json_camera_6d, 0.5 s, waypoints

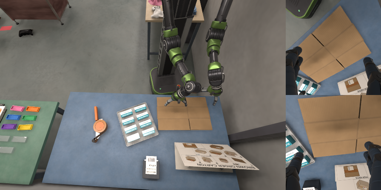R 247 69 969, 9 50 86, 100 -5 -7, 126, tips 0 -75 146, 12 74 147, -12 74 147. L 481 19 988, -8 44 90, 71 66 -26, 126, tips 0 75 145, 12 -74 147, -12 -74 147. Base. Camera 1910, -3 -42 -91
{"right": {"position": [0.247, 0.069, 0.969], "rotation": [-0.004, -0.866, 0.500, 0.996, -0.048, -0.074], "gripper": 0.126, "thumb": [0.000, -0.075, 0.146], "index": [0.012, 0.074, 0.147], "middle": [-0.012, 0.074, 0.147]}, "left": {"position": [0.481, 0.019, 0.988], "rotation": [0.705, -0.611, 0.362, 0.705, 0.659, -0.261], "gripper": 0.126, "thumb": [0.000, 0.075, 0.145], "index": [0.012, -0.074, 0.147], "middle": [-0.012, -0.074, 0.147]}, "base": [0.000, 0.000, 0.000]}

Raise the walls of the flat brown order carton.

{"right": {"position": [0.250, 0.122, 1.086], "rotation": [-0.004, -0.866, 0.500, 0.996, -0.048, -0.075], "gripper": 0.126, "thumb": [0.000, -0.075, 0.146], "index": [0.012, 0.074, 0.147], "middle": [-0.012, 0.074, 0.147]}, "left": {"position": [0.484, 0.074, 1.105], "rotation": [0.705, -0.611, 0.362, 0.705, 0.659, -0.261], "gripper": 0.126, "thumb": [0.000, 0.075, 0.145], "index": [0.012, -0.074, 0.147], "middle": [-0.012, -0.074, 0.147]}, "base": [0.000, 0.000, 0.000]}
